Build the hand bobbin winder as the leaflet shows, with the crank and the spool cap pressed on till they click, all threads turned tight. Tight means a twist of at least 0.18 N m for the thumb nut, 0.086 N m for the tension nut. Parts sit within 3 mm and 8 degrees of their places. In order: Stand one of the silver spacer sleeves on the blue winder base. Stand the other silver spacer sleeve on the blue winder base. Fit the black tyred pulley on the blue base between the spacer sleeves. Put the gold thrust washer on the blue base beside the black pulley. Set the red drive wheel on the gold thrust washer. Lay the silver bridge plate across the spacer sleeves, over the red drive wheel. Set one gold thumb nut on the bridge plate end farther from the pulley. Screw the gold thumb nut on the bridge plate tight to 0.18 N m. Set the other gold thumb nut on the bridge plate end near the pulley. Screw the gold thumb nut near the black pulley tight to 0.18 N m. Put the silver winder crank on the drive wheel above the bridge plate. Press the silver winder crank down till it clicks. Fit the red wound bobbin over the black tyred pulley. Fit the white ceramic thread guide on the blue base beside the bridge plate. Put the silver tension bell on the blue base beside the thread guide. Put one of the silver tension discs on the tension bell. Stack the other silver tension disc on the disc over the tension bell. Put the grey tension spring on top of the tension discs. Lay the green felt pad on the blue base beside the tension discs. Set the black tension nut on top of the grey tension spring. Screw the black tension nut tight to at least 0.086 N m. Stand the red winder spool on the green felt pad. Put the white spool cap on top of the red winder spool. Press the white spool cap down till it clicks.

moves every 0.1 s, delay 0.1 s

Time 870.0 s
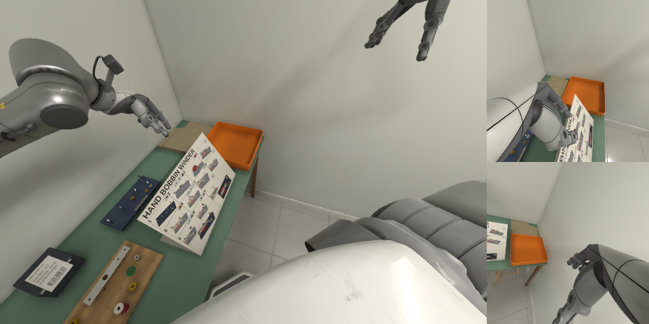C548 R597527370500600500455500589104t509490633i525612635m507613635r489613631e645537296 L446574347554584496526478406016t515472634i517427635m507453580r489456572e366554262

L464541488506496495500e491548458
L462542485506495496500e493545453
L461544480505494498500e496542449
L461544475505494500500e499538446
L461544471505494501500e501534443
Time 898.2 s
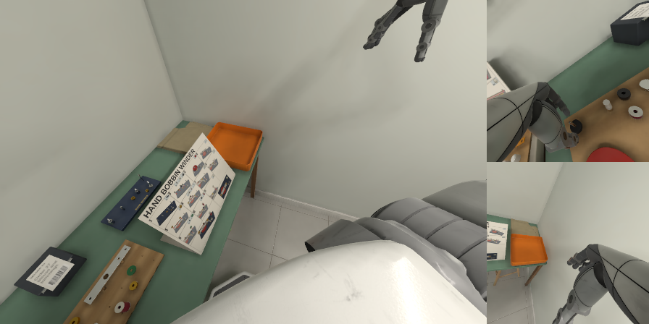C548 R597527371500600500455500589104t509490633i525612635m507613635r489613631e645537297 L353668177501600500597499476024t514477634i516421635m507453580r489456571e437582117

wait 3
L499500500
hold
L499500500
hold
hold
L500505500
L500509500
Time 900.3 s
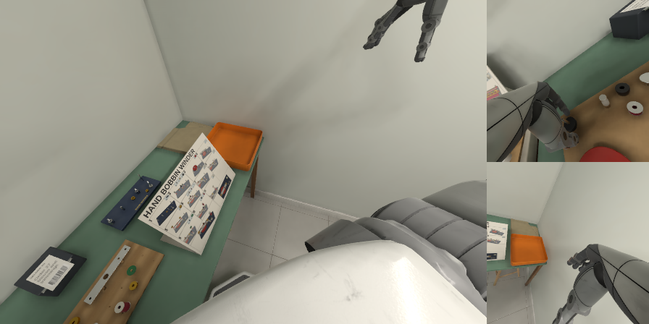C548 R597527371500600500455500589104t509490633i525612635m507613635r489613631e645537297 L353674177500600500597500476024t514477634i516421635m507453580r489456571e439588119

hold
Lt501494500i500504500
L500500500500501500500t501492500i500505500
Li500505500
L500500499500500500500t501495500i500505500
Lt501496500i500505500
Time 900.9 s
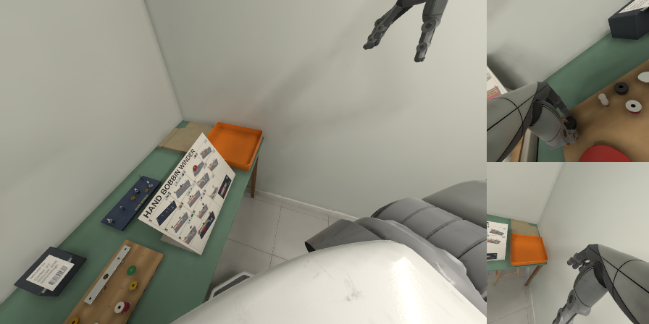C548 R597527371500600500455500589104t509490633i525612635m507613635r489613631e645537297 L353674177499600500597500476014t515470635i517426636m507453580r489456571e439587119

Lt501495500i500505500
Lt500497499i500504499
Lt501493498i501508498m500500498r500500498
Lt501488496i502512496m500500496r500500497
Lt501488497r500500497
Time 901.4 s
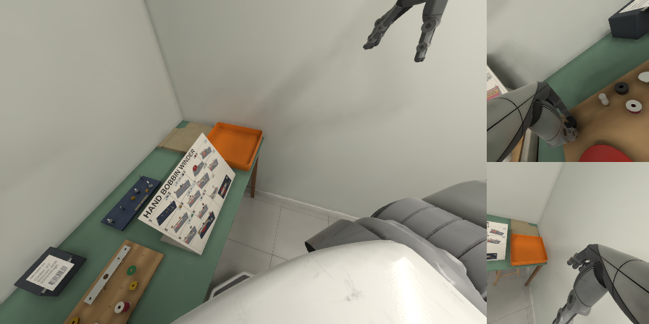C548 R597527371500600500455500589104t509490633i525612635m507613635r489613631e645537297 L353674177499600500597500476011t515468634i516429636m507452579r489456570e439587119

Lt501487497i501512497m500500497r500500497
L500495500t501487496m500500497r500500497
L500489502t501487496m500500497r500500497
L500482508500501500500t501488497i502512497m500500497r500499497
L501478517500502500500t501488497m500500497r500499497e488486496
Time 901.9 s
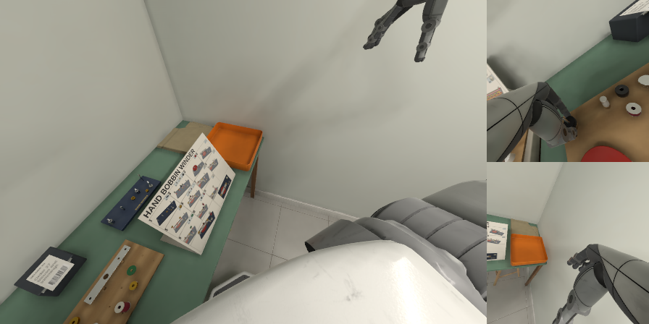C548 R597527371500600500455500589104t509490633i525612635m507613635r489613631e645537297 L353671178499600500597501476010t516467634i516429636m507452573r489456565e439586118

L503478530500503499500t501488497m500500497r500499497
L504480544500505499500t501488497m500500497r500499497
L505485551500506500500t501488497m500500497
L505489554500506500500t501488497m500499498r500499499
L505491554500506500500t501488497r500499499
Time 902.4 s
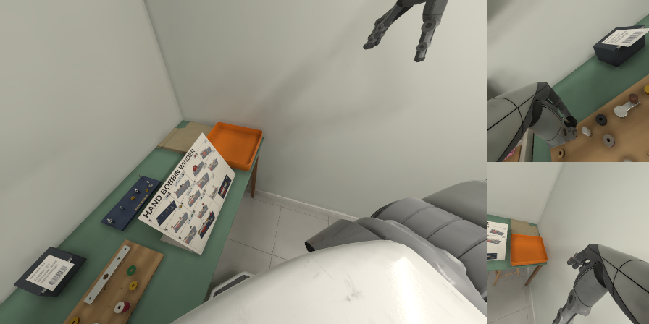C548 R597527371500600500455500589104t509490633i525612635m507613635r489613631e645537297 L356661198499600500595500468010t516467634i516429636m507452569r489455561e429585119

L505491554500506500500t501488497e466517521
L506491554500506499500t501488497
L506491554501507499500t501488497
L506491554501507499500t501488497
L506491554500507500500t500488497
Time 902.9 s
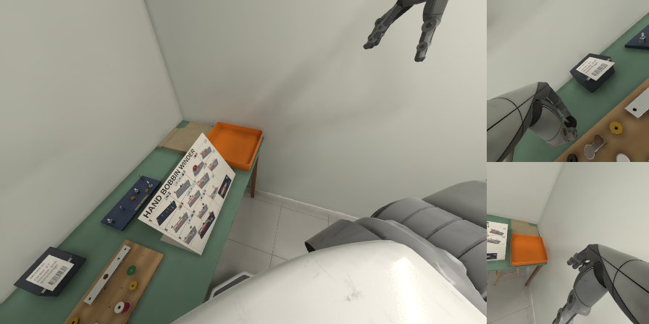C548 R597527371500600500455500589104t509490633i525612635m507613635r489613631e645537297 L359656227500600500591500458011t516467634i516429636m507451568r489454560e412595132

L505491554500508500500t500488497e465516538
L505492554500508499500t500488497e466514540
L505495554501507499500t500488497e470516543
L506498554501507500500t500488497
L506499553501508500500t500488497
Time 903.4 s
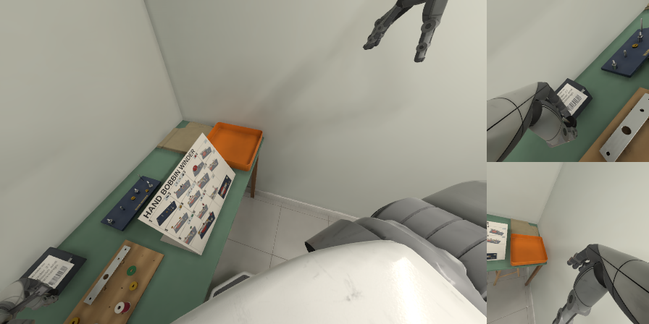C548 R597527371500600500455500589104t509490633i525612635m507613635r489613631e645537297 L361653257500600500584500446011t516467634i516429636m507451568r489454560e394605153

L506499553500508500500t500488497
L506499554500508499500t500488497
L506499554501508499500t500488497
L506501554501507500500t500488497
L506503553501507500500t500488497e492509550
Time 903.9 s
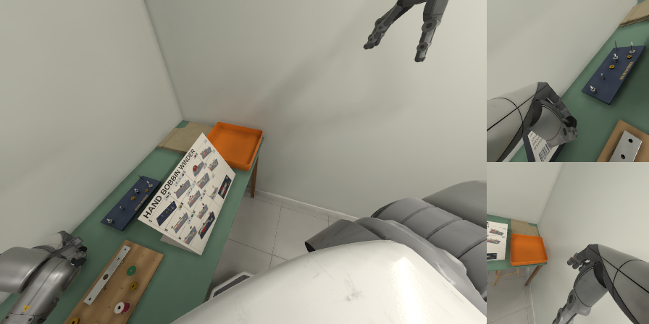C548 R597527371500600500455500589104t509490633i525612635m507613635r489613631e645537297 L365653290500600499575499433011t516467635i516429636m507451568r489454560e384615185

L506504553501507500500t500488497e494507549
L506505553501507500500t500488497e497506549
L506505553501507500500t500488497e500505549
L506505553502506500500t500488497e502503549
L506506553502505500500t500488497
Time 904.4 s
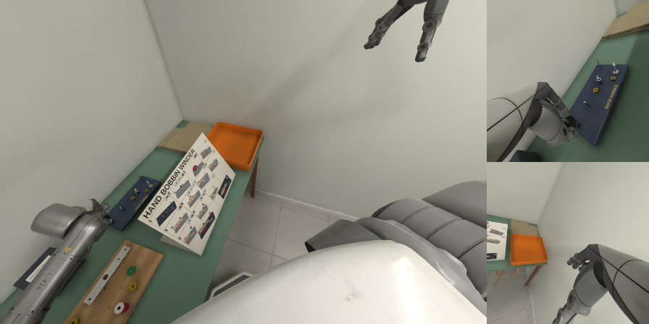C548 R598527371500600500455500589104t509490633i525612635m507613635r489613631e645537296 L367656316500600499566499425011t516467635i516429636m507451568r489454560e382617207

L505506552501505500500t500488496
L505506551501505500500t500488496
L505508547501504500500t500488497
L503514530t500488497
L501520512502501500500t500488497
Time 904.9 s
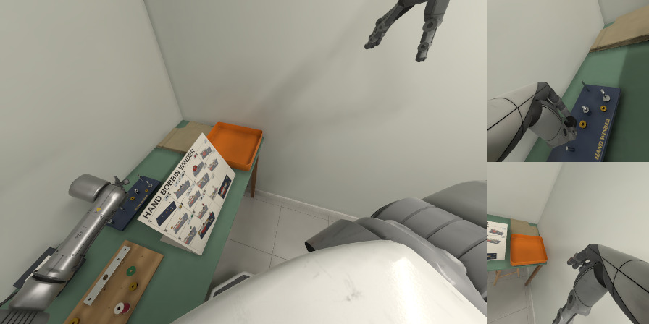C548 R598527371500600500455500589104t509490633i525612635m507613635r489613631e645537296 L370660343500600499560499420011t516467634i516429636m507451568r489454560e385617233

L500520501t500488497
L500515497t500488497
L499508497t500488497
Lt500488497
Lt500488497
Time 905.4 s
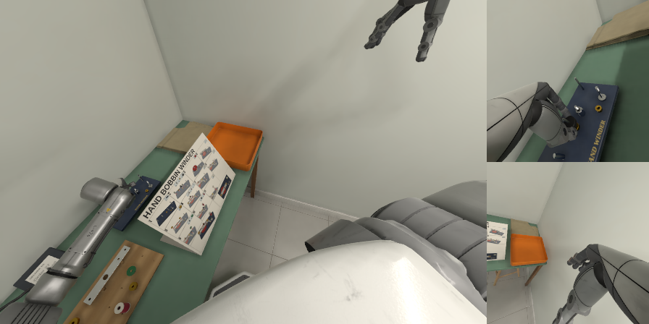C548 R598527370500600500455500589104t509490633i525612635m507613635r489613631e645537296 L370668345500600500559500419011t516467634i516429636m507451568r489454560e389619236

Lt500488497
Lt499488497
Lt499488497
L500499498t499488497
L500499497t499488496
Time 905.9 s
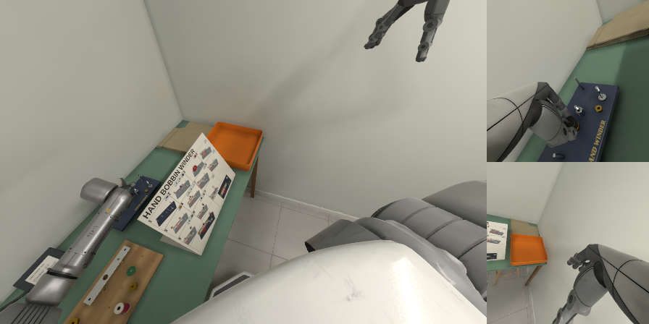C548 R598527370500600500455500589104t509490633i525612635m507613635r489613631e645537296 L370668345500600500559500419011t516467635i516429636m507451568r489454560e389619235

Lt499488496
Lt499488497
L500499499t499488497
Lt499488497
L500500499t499488497
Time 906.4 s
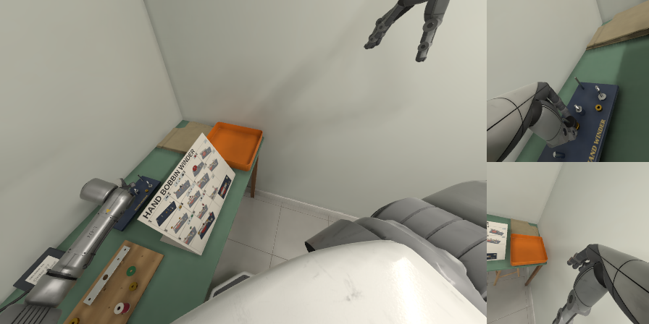C548 R598527371500600500455500589104t509490633i525612635m507613635r489613631e645537296 L370668345500600500559500419011t516467634i516429636m507451568r489454560e388619235

L500502499t499488497
L500504499t499488497
L499505499t499488497
L499505499t499488497
L500505499t499488496
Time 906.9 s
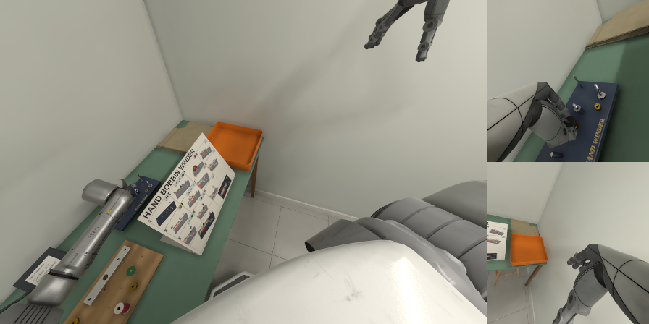C548 R598527371500600500455500589104t509490633i525612635m507613635r489613631e645537296 L370670345500600500559500420011t516467635i516429636m507451568r489454560e389619235

L500504498t499488496
L500502498t499488497i502513497
Lt499489497
Lt499489497
Lt499489497i502513496
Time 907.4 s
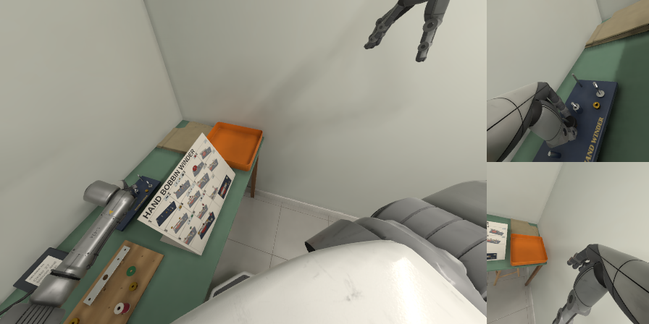C548 R598527370500600500455500589104t509490633i525612635m507613635r489613631e645537296 L370671345500600500559500419011t516467634i517429636m507451568r489454560e390620235

Lt499494498i501507498
L500500499500501500500t500499500i499500500
Lt500501500i500499500
L500499499500500500500
Lt500501500i501500500
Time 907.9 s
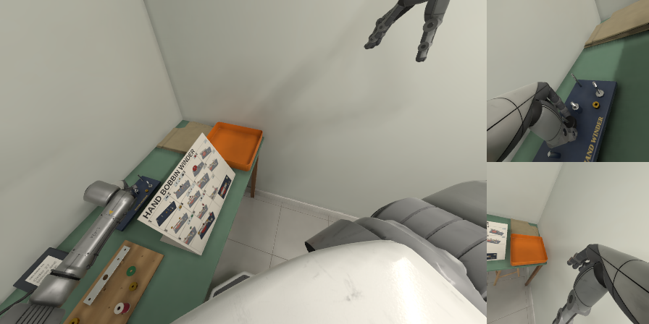C548 R598527370500600500455500589104t509490633i525612635m507613635r489613631e645537296 L370671345500600500559500419013t515468634i516427636m507451568r489454560e390620235

Lt500501500i500499500
L499497499t499505500i500495500m500500501r500500501
L499493498t499507500i500494500m500501505r500502505
L500488498i500497500m500502508r500503507e494495501
L500483499m499502508r500503507
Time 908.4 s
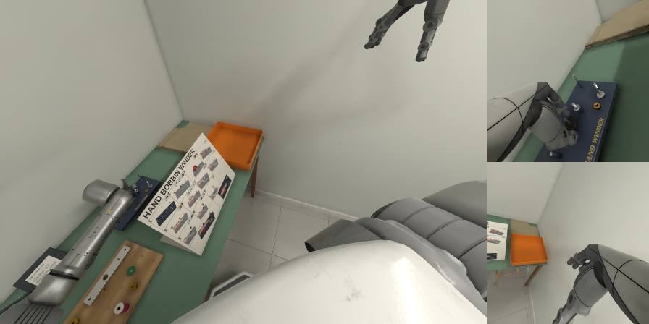C548 R598527370500600500455500589104t509490633i525612635m507613635r489613631e645537296 L370669345500600500559500419021t514474634i517422636m507452571r489455563e389620235

L499478499m499500506r500501506
L500474499m500500504
L500478499i499501500r500499503
L499488499
hold
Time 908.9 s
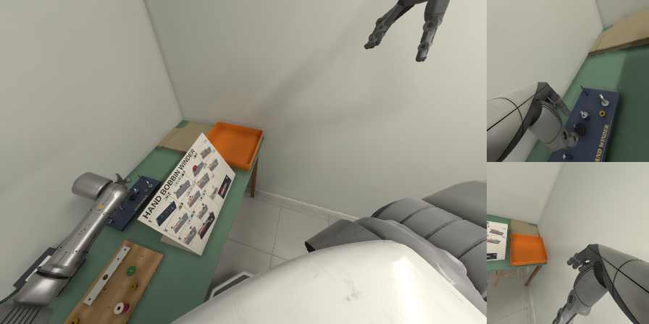C548 R598527371500600500455500589104t509490633i525612635m507613635r489613631e645537296 L370658345500600500559501419022t514476634i516422636m507454579r489456571e385616235

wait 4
L500500499
hold
hold
L500499499
hold
hold
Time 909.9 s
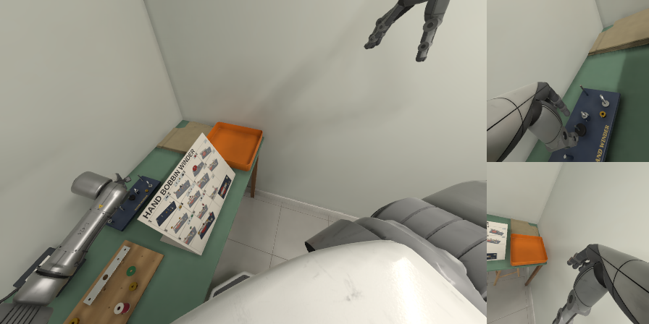C548 R598527370500600500455500589104t509490633i525612635m507613635r489613631e645537296 L371659345500600500559500419022t514476634i516422636m507454579r489456571e386616235

Lt499504501i500495501
Lt498514502i500484502
Lt496525500i500476500
Lt496528498i501473497
Lt497521497i501481497
Li500490498
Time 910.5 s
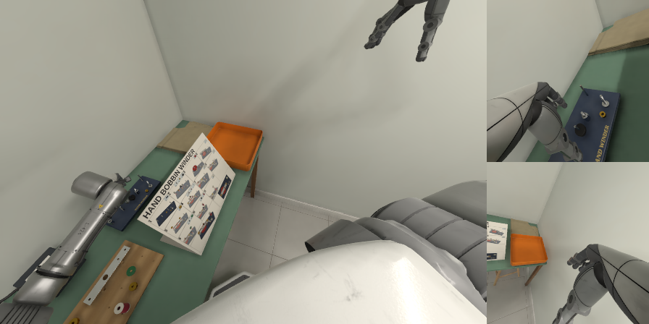C548 R598527371500600500455500589104t509490633i525612635m507613635r489613631e645537296 L371659345500600500559500419064t510504635i516393636m507453580r489456571e386616235

hold
hold
L502497488t500498501i500501501
L504494476t501494501i500505501
L507494463t501491501i500508501
L509495453501500499500t502490500i500509500e495504458
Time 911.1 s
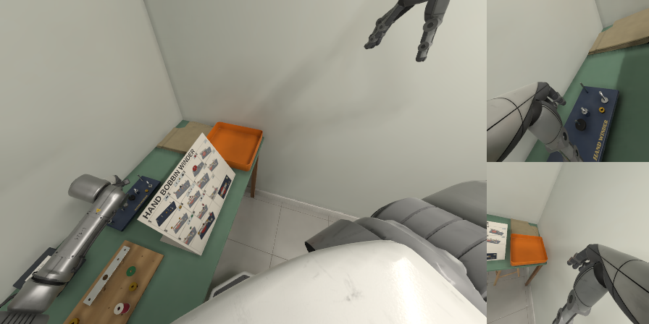C548 R598527370500600500455500589104t509490633i525612635m507613635r489613631e645537296 L372657338499600500559501419067t509507634i516394636m507453580r489456571e384618226

L510496448t501493500i500505499e495503453
L510497448500500498500i500504498e497501453
L510497448t501498499i500505499e499500453
L510496448500500498500t501494499i500507496e500497452
L510497448t502491496i500509493
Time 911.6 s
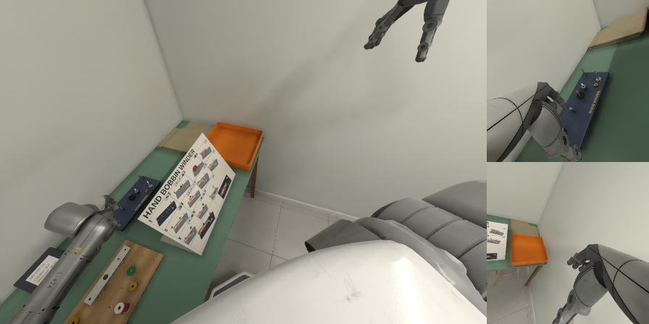C548 R598527371500600500455500589104t509490633i525612635m507613635r489613631e645537296 L377656315501600502559501419053t511498634i516403635m507453580r489456571e383619205

L510497448500500498500t502490492i500510490
L510497447t502490490i500510492
L510497447500500499500t502491492i500509495
L510501448500500498500t502490496i500504499
L510504448t501492499i500503500e513482447
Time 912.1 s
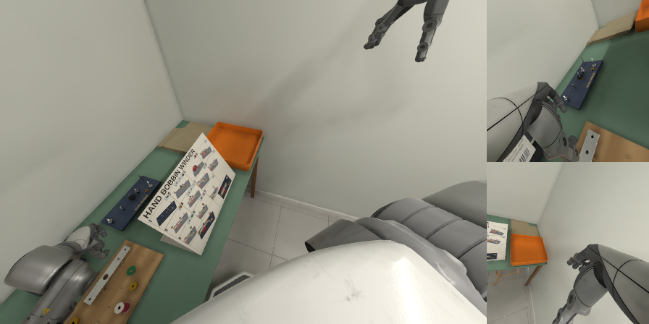C548 R598527371500600500455500589104t509490633i525612635m507613635r489613631e645537297 L383654287503600503559501419029t514482624i517420624m507453580r489456571e387615177

L510507448501500498500t500498502i501503499e517480446
L510509449t499496501i502512496m500500498r500500498e522479447
L510510448t499505499i500502500m499499501r500501500e525478449
L510511448500500499500t500502498e528475451
L511511449501500498500t500500499r500500501e531473453
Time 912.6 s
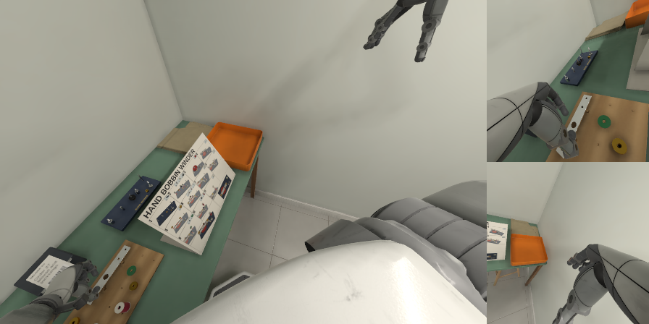C548 R597527371500600500455500589104t509490633i525612635m507613635r489613631e645537297 L389657260505600504559501419018t515476624i518429622m507453579r489456570e398604149

L510510449t500495499i500502499e533471456
L510511449t501487497i502512496m500500497r500499498e535471460
L510511449500500499500t500498500i500499500m501500500r501500500
L510511451m500500501
L509510455500499499500m500500502r500500501
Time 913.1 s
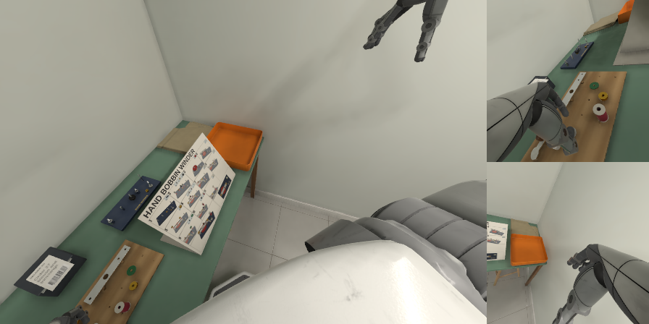C548 R597527371500600500455500589104t509490633i525612635m507613635r489613631e645537297 L395663233507600506559500419011t517469621i518431621m507453578r489456570e416589126

L506511465
L504512477
L502512489
L500511497
L499507500
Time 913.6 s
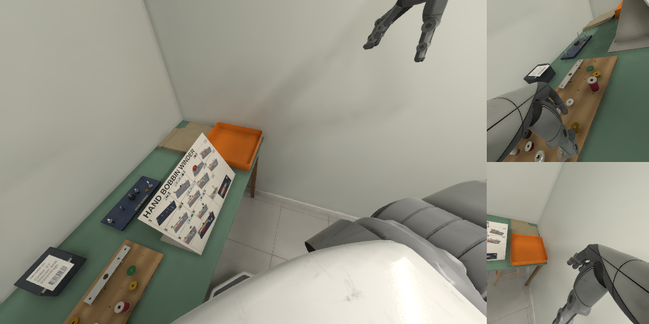C548 R597527371500600500455500589104t509490633i525612635m507613635r489613631e645537297 L398669218508600506560500420019t516474622i517424623m507453580r489456571e429582118

hold
L499500500501500500500
hold
L500500499
L500501499
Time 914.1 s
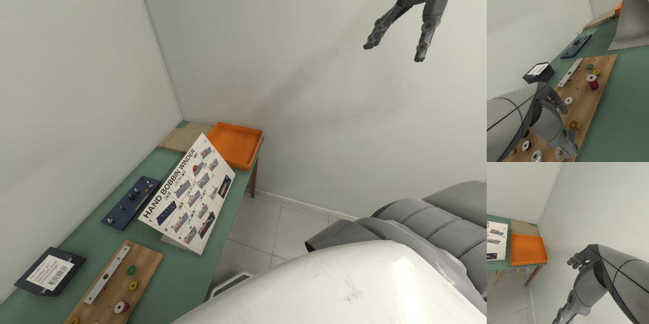C548 R597527371500600500455500589104t509490633i525612635m507613635r489613631e645537297 L398671218508599506560500420019t516474622i517424623m507453580r489456571e430583118

L499504499
L499508499
L499511499
L499511499
L500509500
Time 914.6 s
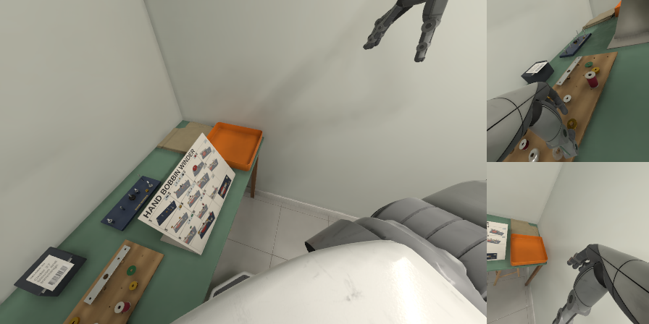C548 R597527371500600500455500589104t509490633i525612635m507613635r489613631e645537297 L398674217508599506560500420019t516474622i517424623m507453580r489456571e431585119

L500507500
hold
hold
hold
L499500499500501500500t500496500i500503500
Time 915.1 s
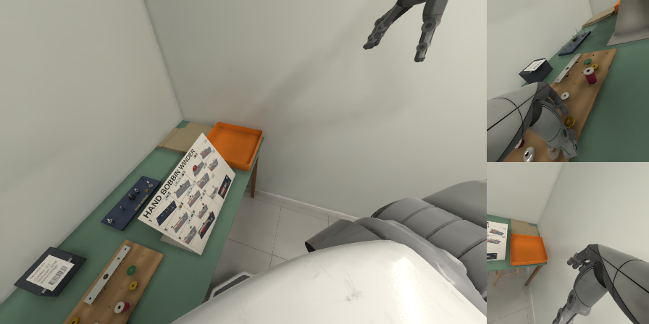C548 R597527371500600500455500589104t509490633i525612635m507613635r489613631e645537297 L398677218508599506560500420019t516474622i517424623m507453580r489456571e432587120

Lt501495500i500504500
Lt501495500i501504500
Lt501495500i501505500
Lt501495500
Lt501495500i500504500
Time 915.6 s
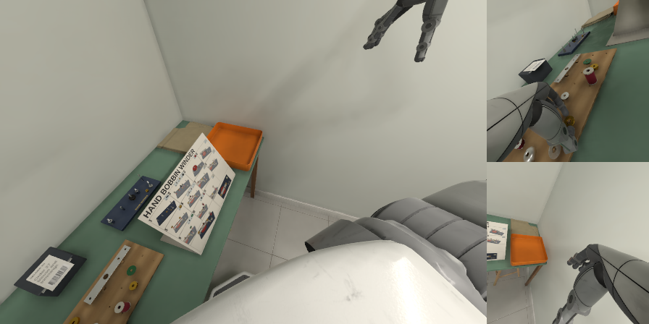C548 R597527371500600500455500589104t509490633i525612635m507613635r489613631e645537297 L398677217508599506559500419010t517467622i518430623m507453580r489456571e431587120

Lt501495500i500504500
Lt501495500i500505500
Lt500498499i500501499
Lt501495498i501504498m500500498r500500498
Lt501494497i501506497m500500496r500500497
Lr500500497
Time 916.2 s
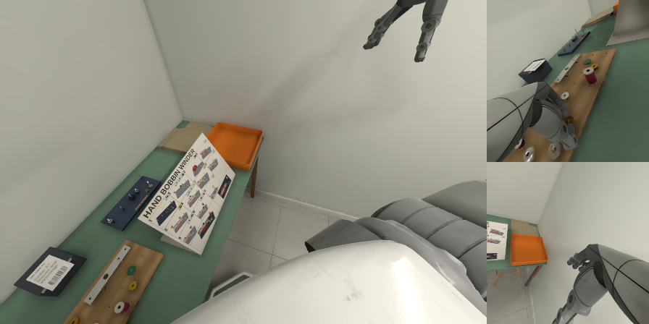C548 R597527371500600500455500589104t509490633i525612635m507613635r489613631e645537297 L398677217508599506559500419006t517464623i518432624m507453579r489456570e431586120

Lm500500497r500500497
Lm500500497r500500497
Lm500500497r500500497
Lm500500497r500500497
L499501500m500500497r500499497
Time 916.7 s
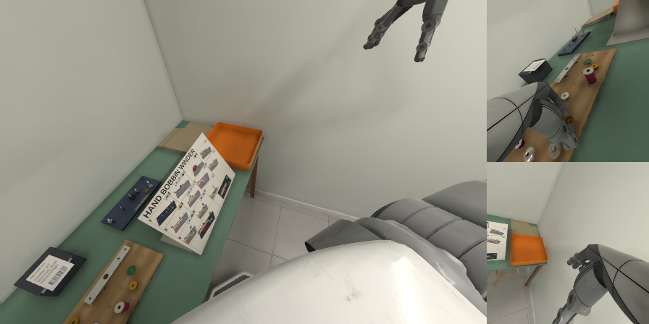C548 R597527371500600500455500589104t509490633i525612635m507613635r489613631e645537297 L398677217508599506559500419006t517464622i518432624m507453574r489456565e431587120

hold
Lt501493498m500500497r500499497
hold
Lt501493498m500499497r500499498
hold
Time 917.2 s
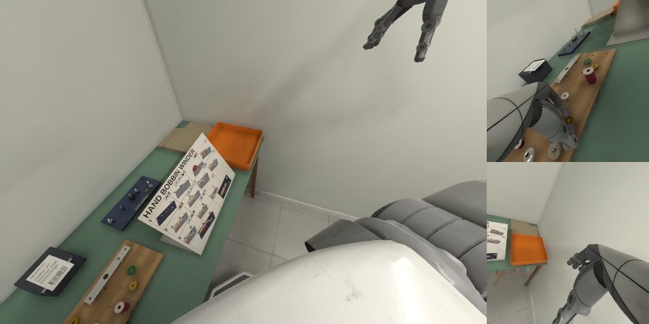C548 R597527371500600500455500589104t509490633i525612635m507613635r489613631e645537297 L398677218508599506559501419006t517464622i518432623m507453569r489455561e431587120

L500498500
L500494500
L498488504
L496485511500501499500
L493485522500502499500
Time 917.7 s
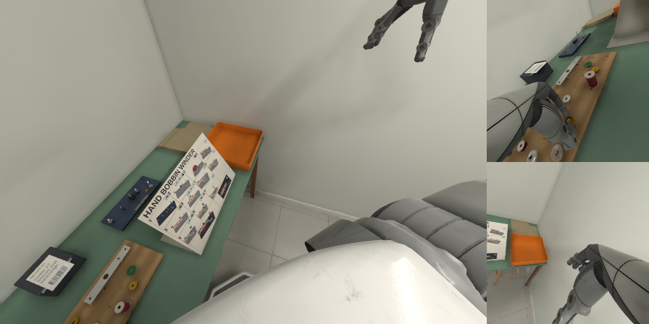C548 R597527371500600500455500589104t509490633i525612635m507613635r489613631e645537297 L398673219508599506559500419006t517464622i518432623m507452568r489454560e430585120

L489488536500503500500e461511519
L486491546500503500500e455518527
L485491549500503500500
L485490549500504500500
L486490549500505500500
